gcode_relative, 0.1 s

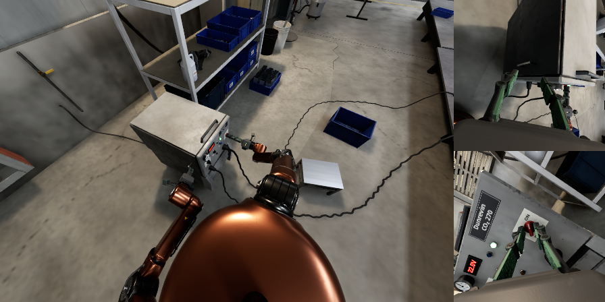R 500 -710 561, 100 3 0, 3 -69 -72, 25. L 520 -242 713, 45 -50 -74, -13 -86 50, 60. Camera 150 -60 1531, 26 -45 -85, -87 -50 0

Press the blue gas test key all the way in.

T1 G91 G1 X-0.1 Y0.0 Z0.0 A0.0 B0.0 C0.0 S25.9
